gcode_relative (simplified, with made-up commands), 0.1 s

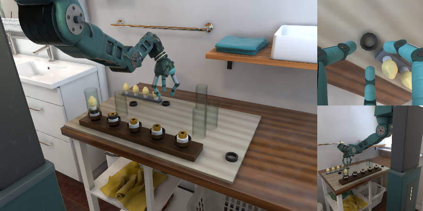R 633 77 77, 0 0 -100, -14 99 0, 50, tips 0 -34 152, 29 17 152, -29 17 153. Base. Camera -256 -492 528, 74 51 -44, 55 -84 -4

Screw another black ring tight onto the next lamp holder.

G91 G1 X0.0 Y0.0 Z-6.2 A0.0 B0.0 C0.0 S50.5
